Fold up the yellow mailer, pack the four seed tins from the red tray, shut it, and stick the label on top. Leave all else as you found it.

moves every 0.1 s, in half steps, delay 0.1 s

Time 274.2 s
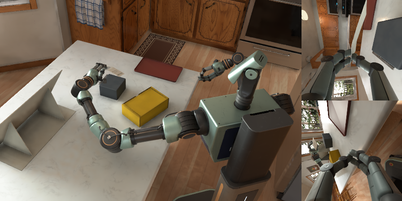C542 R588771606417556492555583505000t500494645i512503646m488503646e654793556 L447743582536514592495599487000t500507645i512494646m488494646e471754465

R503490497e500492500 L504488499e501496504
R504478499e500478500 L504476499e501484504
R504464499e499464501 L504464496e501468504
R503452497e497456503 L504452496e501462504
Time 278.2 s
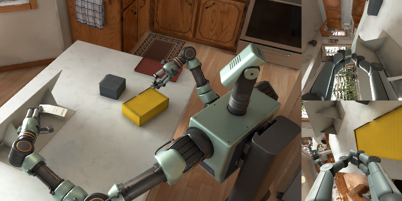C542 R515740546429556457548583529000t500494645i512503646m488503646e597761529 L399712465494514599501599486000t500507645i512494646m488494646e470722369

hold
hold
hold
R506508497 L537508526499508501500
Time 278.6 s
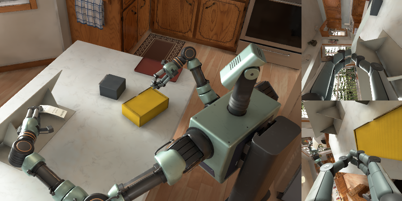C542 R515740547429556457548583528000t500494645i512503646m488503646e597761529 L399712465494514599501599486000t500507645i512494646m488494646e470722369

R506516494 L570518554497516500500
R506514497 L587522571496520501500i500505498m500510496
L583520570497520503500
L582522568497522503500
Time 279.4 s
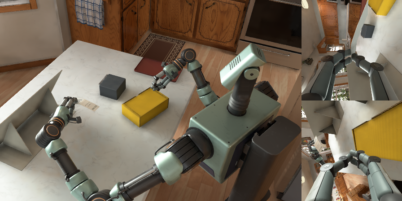C542 R516743546429556457548583529000t500494645i512503646m488503646e598763528 L429722491519519596495598482000t500507645i512494646m488494647e472738381

L583522570496522501500
L583522570496522501500
L584522571496520501500
L583522570496520501500
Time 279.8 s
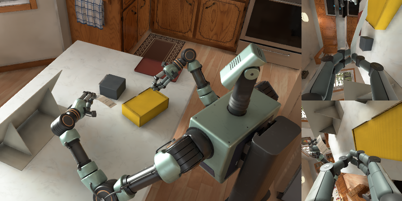C542 R516742546429556457548583529000t500494645i512503646m488503646e598763528 L447727506533522592491598480000t500507645i512494646m488494647e475749398

L580520567496520501500
L582522568497520503500
L582522568497520503500
L582522568496520501500
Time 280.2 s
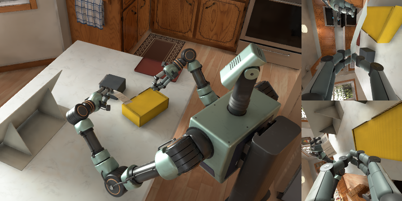C542 R516742546429556457548583529000t500494645i512503646m488503646e598763528 L464732521546524586487597480000t500507645i512494646m488494647e483758417

L582520568496520501500i500507497m500509496
L582522568496520501500
L580522567496520501500
L580524567496520501500
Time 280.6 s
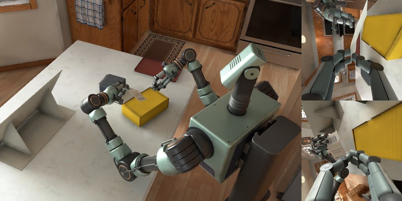C542 R516743546429556457548583529000t500494645i512503646m488503646e598763528 L482737535558527577483596479000t500507645i512494646m488494647e494760437

L579530566497520503500
L559554548497514503500
L537574529499508501500
L515556510
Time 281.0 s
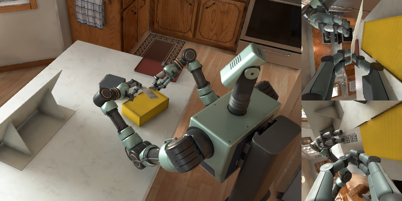C542 R516743546429556457548583528000t500494645i512503646m488503646e598763528 L496747547567529569479596479000t500507645i512494646m488494647e505759451

L504520499500502500500
hold
L500496497
hold
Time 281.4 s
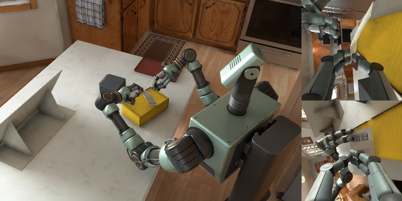C542 R516742546429556457548583529000t500494645i512503646m488503646e598763528 L497752548568529568479596480000t500507645i512494646m488494647e507760451

hold
R500498497 L500498497
L497498497
hold
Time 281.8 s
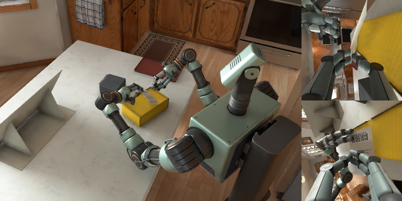C542 R516743546429556457548583528000t500494645i512503646m488503646e598763528 L497752548568529568479596479000t500507645i512494646m488494647e507760451

hold
hold
R475518472500498500500 L500508494500498500500
R454544447500496500500 L499516493
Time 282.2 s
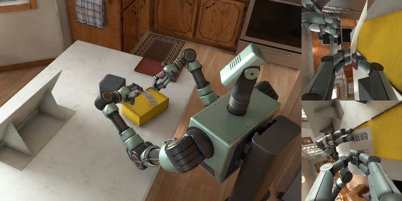C542 R514744545429556457548583529000t500494645i512503646m488503646e596764525 L497753548567529568479596479000t500507645i512494646m488494647e507760450

R462574453 L496522493
R485590479 L494520494500498500500
R500572497 L500512497
R504538501
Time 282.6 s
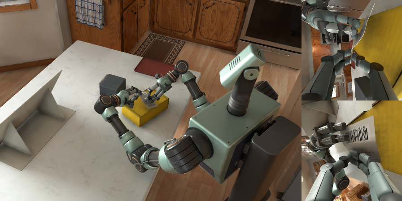C542 R509759538430556456548583529000t500494645i512503646m488503646e594768515 L495757547566529569480596479000t500507645i512494646m488494647e507761449

R504520501
R501514499 L501500499
R500508497
R500504497 L501498499
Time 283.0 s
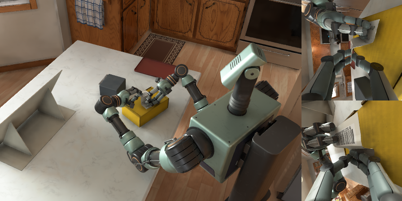C542 R509763539429556456547583529000t500494645i512502646m488502646e596770513 L496757547566529569479596479000t500507645i512494646m488494647e507761449

hold
hold
R503494497 L503498497
R503486497 L506500494
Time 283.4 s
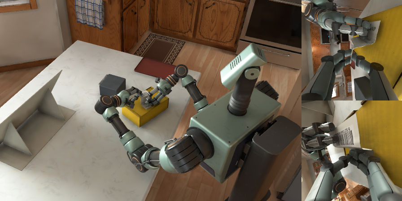C542 R509764539429556456547583529000t500494645i512502646m488502645e596770513 L496757547566529569479596479000t500507645i512494646m488494647e507761449

R503486497 L507502493
Rm500499500 L507500493
R501502499
R501508499 L503498497
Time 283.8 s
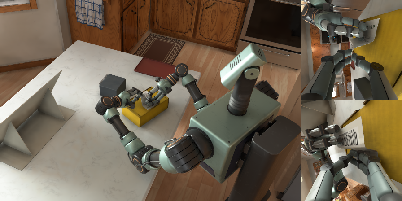C542 R509762539430556456547583529000t500494645i512503646m488503646e596770513 L497758546566529569479596479000t500507645i512494646m488494647e508763448

R501510499
R501508499
R501506499
R501506499 L501498499
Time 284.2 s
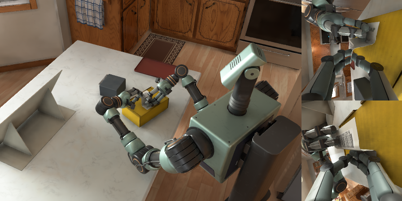C542 R509764539429556456547583529000t500494645i512502646m488502646e597770512 L497758546566530569479596479000t500507645i512495646m488494647e508763448

Rt500502499
hold
hold
R501508496 L500496500t500495498i500502499m500505498
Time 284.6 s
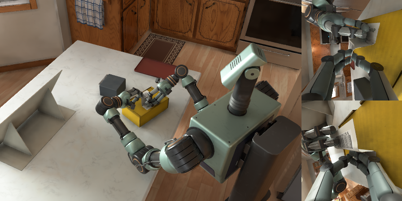C542 R509764539429556456547583529000t500493645i512502646m488501646e597770512 L497758546566530569479596479000t500507645i512495646m488494647e508763448

R501510496 L499494501t500499500i500500501m500501500
L497494503t500502500i500498500m500499500
R500510497 L496494504t500503500i500497500m500497500
Rt500502499 L490494510t500504499i500496499m500496499
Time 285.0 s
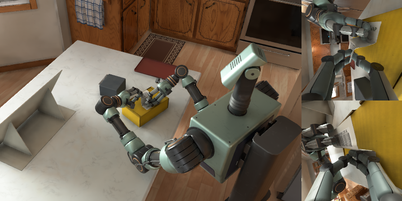C542 R509764539429556456547583530000t500493645i512501646m488500645e597770512 L496757547566529569479596479000t500508645i512494646m488493647e508762448

Ri500501500 L482494515t500508500i500491500m500491499
Rm500503501 L476496521t500511500i500490501m500491500
Rt500502499 L472496522t500510500
L466490522t500505498
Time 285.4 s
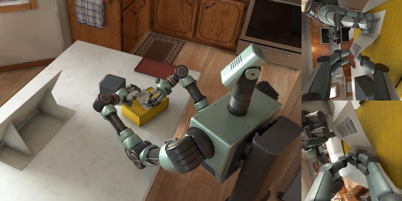C542 R509764539429556456547583530000t500492645i512500645m488499645e597770512 L493757551567529568480596479019t500522647i512486646m488485647e505759451

L459488515t500500499m500498500
L445478493t500497499
L434470467t500495500
Rt500502499m500504501 L432464446
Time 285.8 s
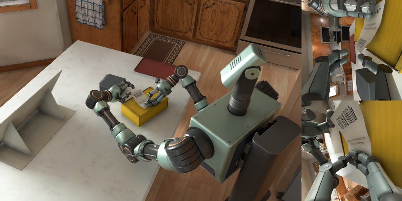C542 R509765539429556456547583530000t500492645i512499645m488499645e597770512 L483754552566529569480596479023t500523645i512483647m488482647e498752453

L438462440
L464474457
hold
hold
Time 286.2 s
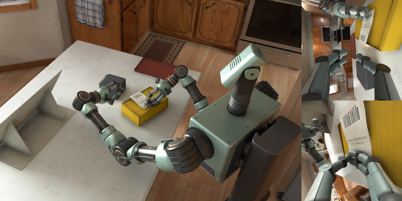C542 R509765539429556456547583530000t500492645i512500645m488499645e597770512 L472747542566529569479596479020t500520645i512483647m488482647e489749448

hold
hold
R503508497
L501500499
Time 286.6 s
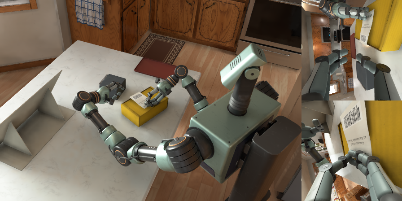C542 R509765539429556456547583530000t500492645i512500645m488499645e597770512 L472748542566529569480596479020t500520645i512483647m488482647e489749448

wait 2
Rt500501499i500503501
Rm500505501
hold
R500504497500502500500
R496500496500504500500
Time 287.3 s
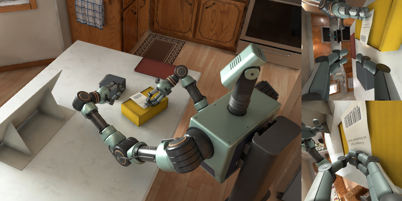C542 R509765539429556456547583530000t500491644i512500645m488499644e597770512 L472748542566529569480596479020t500520645i512483647m488482647e489749448

R486500500
R476500504
R469500508i500501500 L500500500
R467500510
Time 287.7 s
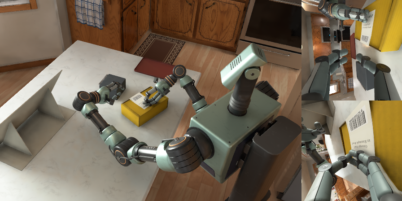C542 R506764540429556458548583529000t500492644i512502645m488501644e595769512 L472748542566529569479596479020t500520645i512483647m488482647e489749448

R469500511t500501500m500503501
R473500513500500500500
R477500517t500501500m500502501
R479500521i500499500
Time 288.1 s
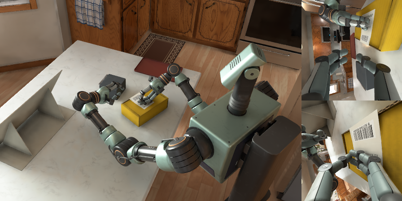C542 R499764542429556457548583529000t500492644i512502645m488501645e590766514 L472748542566529569480596479020t500520645i512483647m488482647e489749448

R479500521
R480500520
R480498520t500501500
R481498518
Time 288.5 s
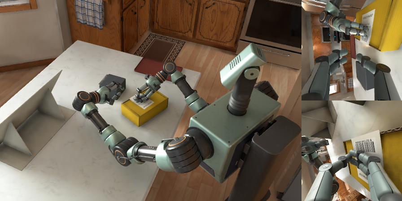C542 R495764547429556457548583529000t500492644i512502646m488502645e587762518 L472748542566529569480596479020t500520645i512483647m488482647e489749448

R484498518
R487498515
R490500510
R494500506m500500501
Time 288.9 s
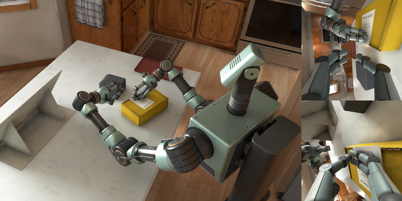C542 R491764551429556457548583529000t500493645i512501645m488503645e584759521 L472748542566529569480596479020t500520645i512483647m488482647e489749448

Rt500502499
R500500500
hold
Rm500499499
hold
R503504497
R504508496
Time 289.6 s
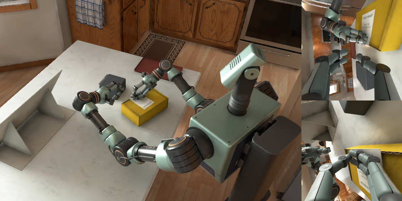C542 R490764551429556458548583529000t500493644i512501645m488502645e584758522 L472748542566529569480596479020t500520645i512483647m488482647e489749448

R507508493i500501500
R510508490
R514508483
R521508479t500502499m500501501
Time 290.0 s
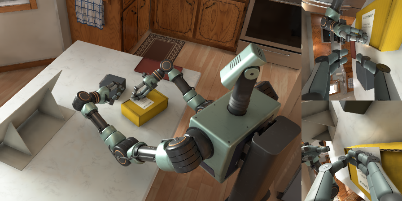C542 R491765551429556458548583529000t500492645i512499645m488500645e585759521 L472748542566529569480596479020t500520645i512483647m488482647e489749448

R524506476
R527506473
R527506473
R527504473i500502501
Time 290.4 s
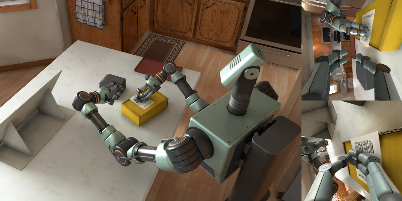C542 R496765546429556458548583529000t500491645i512500645m488499645e587763517 L472748542566529569480596479020t500520645i512483647m488482647e489749448

R527504473t500502499
R526504475
R524504476
R521504479
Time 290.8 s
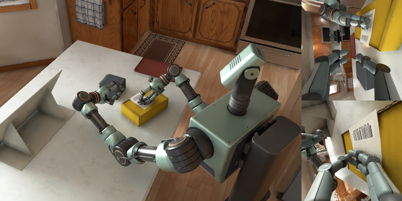C542 R501765541429556458548583529000t500491645i512500645m488499645e591767512 L472748542566529569480596479020t500520645i512483647m488482647e489749448

R517504483
R513504487
hold
R506504494m500503500
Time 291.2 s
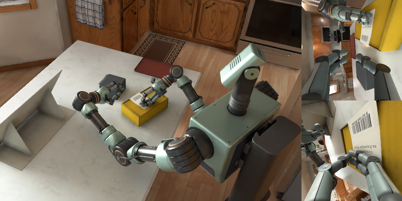C542 R503765539429556458548583529000t500491645i512500645m488499645e592768510 L472748542566529569480596479020t500520645i512483647m488482647e489749448

hold
Rm500503501
R504502496t500502499
R504490496
R506474500m500503501
R521460519
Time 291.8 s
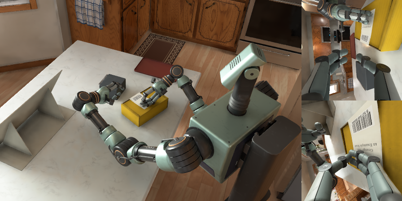C542 R503763538429556458548583529000t500492644i512501646m488501646e592768510 L472748542566529569480596479020t500520645i512483647m488482647e489749448

R541456538
R553454548
R553454551
R552454550
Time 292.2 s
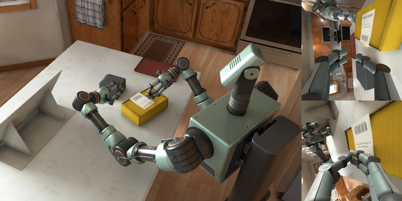C542 R511754546429556458548583529000t500492644i512502646m488502646e596766520 L472748542566529569480596479020t500520645i512483647m488482647e489749448

R546460544m500499500
R531474526t500502500
hold
R501498499
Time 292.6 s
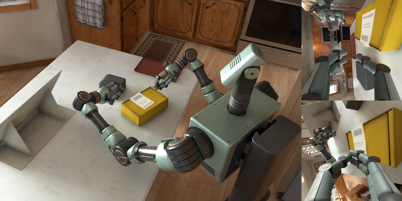C542 R519748554429556457548583529000t500492644i512502646m488502646e604762532 L472748542566529569480596479020t500520645i512483647m488482647e489749448

hold
hold
hold
R487522501 L515508513504506513500
R470544504 L527520527510510527500
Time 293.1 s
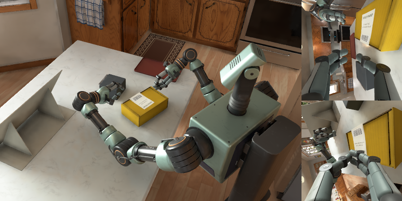C542 R519748554429556457548583529000t500493645i512502646m488502646e605762532 L472748542566529569480596479020t500520645i512483647m488482647e489749448

R462554507 L535526536511510534500
R465550507500502500500t500502500 L534528534511510534500
R480540503 L532526533510512533500
R494532500 L532526533510512533500
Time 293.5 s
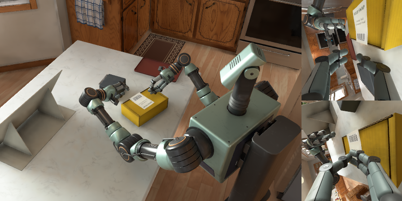C542 R512758556429556457548583528000t500493645i512502646m488502646e600763528 L478754549564538567458590488020t500520645i512483647m488482647e494749453

R501522499t500502499 L534526531511510534500
R501516499 L532532527513510533500
L527540513513516530500
L520544500510520524500
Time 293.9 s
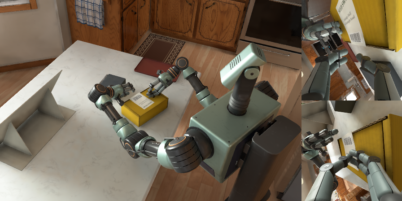C542 R511764556429556458548583528000t500493645i512502646m488502646e601765526 L485760556559548565437578500020t500520645i512483647m488482647e500749458

L514532492506516517500
L511512489503510509500
R503498497 L510500487501508504500
L509500489500506503500
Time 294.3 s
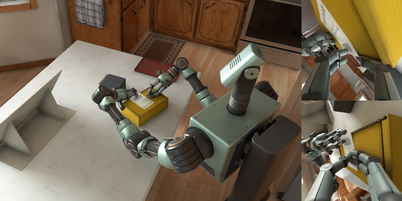C542 R511764556429556458548583528000t500493645i512502646m488502646e601765526 L488767555560552561429569511020t500520645i512483647m488482647e502751458

Rt500502499 L507500493500504500500
hold
hold
R501500499 L501490496503502500500t500499500
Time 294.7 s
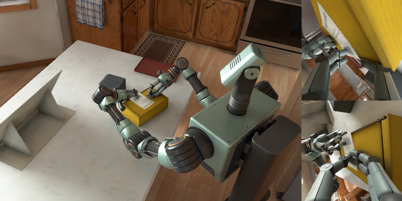C542 R511764556429556458548583528000t500493645i512502646m488502646e601765526 L489768554561553559428569513020t500520645i512483647m488482647e502751458

R501502499 L501486496508504500500
L501486496511504500500
L503490494511502500500
L503490494510502499500t500498500
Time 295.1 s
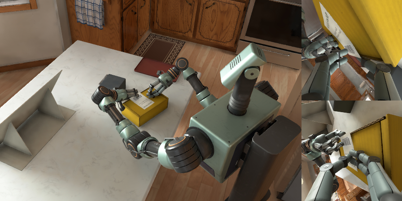C542 R511764556429556458548583528000t500493645i512502646m488501646e601765526 L489766554563550560429568518021t500520646i512483647m488482647e502751458

L501490496510502501500
L503490492516504502500
L506492489520504503500t500497499
L509494486525506503500
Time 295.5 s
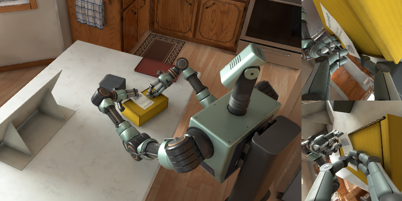C542 R511764556429556458548583528000t500493645i512502646m488501646e601765526 L489764553564545563429565525020t500520646i512483647m488482647e502753456

L510494485527506502500
L506496489518504502500t500501500
hold
hold
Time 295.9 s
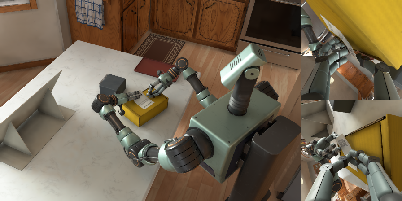C542 R511764556429556458548583528000t500493645i512502646m488501646e601765526 L491763551565535567429559538018t500518645i512483647m488482647e503757452

hold
L504492496496500493500
L507486493493500484500
L506484492493500479500
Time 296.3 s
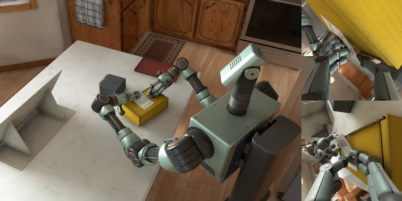C542 R511764556429556458548583528000t500493645i512502646m488501646e601765526 L491763551566535567430560538019t500519645i512483647m488482647e503757452

L504484490493500476500
L506484492493500479500
L504486493494498483500
hold
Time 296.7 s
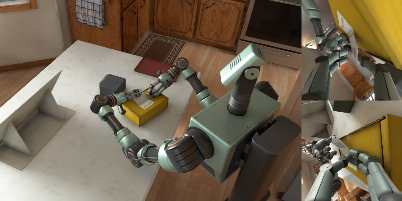C542 R511764556429556458548583528000t500493645i512502646m488501646e601765526 L492759549571528565440573534019t500519645i512483647m488482647e502757451

L503498497500500497500
hold
hold
L499498499t500496500i500505500m500505500
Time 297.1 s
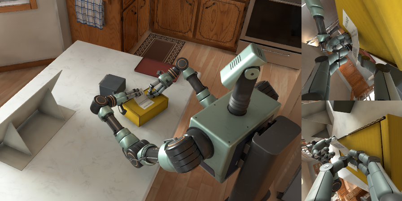C542 R511764556429556458548583528000t500493645i512502646m488501646e601765526 L492759549571525565443575533019t500519645i512483647m488482647e502757451

L499500499501500501500t500495500i500506500
L497502500m500505500
L497502500501500501500t500495500i500506500m500506500
L496502499503500503500t500495500i500506500m500505500
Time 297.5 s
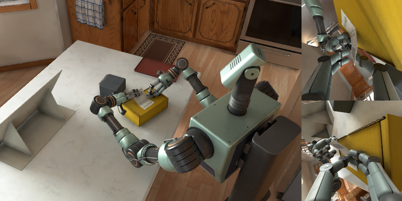C542 R511764556429556458548583528000t500493645i512502646m488501646e601765526 L492759549571525565443575534010t500515645i512488647m488486647e502757451

L496502499t500495500i500506500m500506500
L497502500501500501500t500495500i500506499m500506499
Rm500501500 L500500500501500501500t500495500m500506499
Lt500499499i500502499m500501499
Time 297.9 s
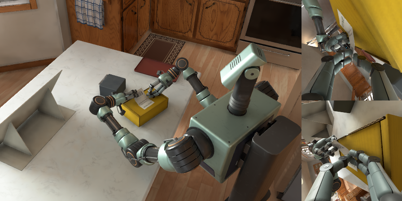C542 R511764556429556458548583528000t500493645i512502646m488501646e601765526 L491760549571525566442574535000t500509646i512494647m488493647e501756451

L501498499t500496498i500504498m500503499
Lt500492496i500507497m500505498
Lt500490495i500508496m500507497
Lt500489494i500510495m500508496
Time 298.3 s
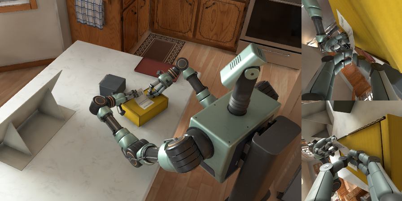C542 R511764556429556458548583528000t500493645i512502646m488501646e601765526 L491760549571525566442573535000t500508645i512495647m488494646e501756451

L501494496503500503500t500486493i500512494m500511495
L504490493506500506500t500486493i500513494
L506488492507500507500m500511495
L506488492507500507500t500486493
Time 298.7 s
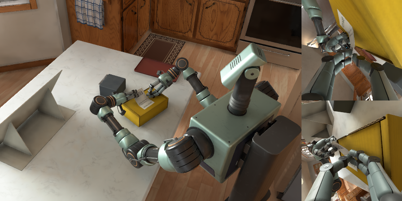C542 R511764556429556458548583528000t500493645i512502646m488501646e601765526 L491759549570525566440571537000t500507645i512495646m488494646e502757451

L504488493506500506500
L504490493507500507500
Ri500497500m500499500 L506488492508500509500
L506488492508500509500
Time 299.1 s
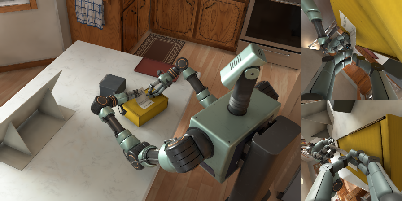C542 R511764556429556458548583528000t500493645i512502646m488501646e601765526 L492757548569526568436566540000t500507645i512496646m488494646e503759450

Rt500505498i500495499m500497499 L507488490507500507500
Ri500498498m500498499 L507488490507500507500
L509488492508500506500
Rt500507497m500498498 L507486493507502504500t500485492i500510495m500512494
